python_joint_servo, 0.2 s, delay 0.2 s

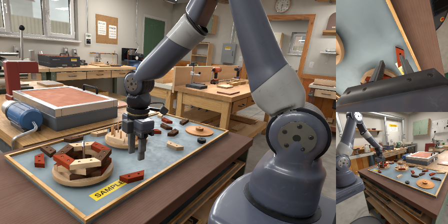R joints -11 38 98 0 44 -69, 467 80 963, 1 0 -100, -99 17 -1, 44. Torso joints 585. Base. Camera -10 536 1286, 60 -75 -27, -77 -64 7
arm.servo_j([-0.194, 0.655, 1.708, -0.007, 0.770, -1.205])
arm.gripper.move(0.044)
torso.move(0.585)
base.move(0.000, 0.000, 0.000)

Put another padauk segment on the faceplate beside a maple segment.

arm.servo_j([-0.267, 0.700, 1.771, -0.004, 0.668, -0.980])
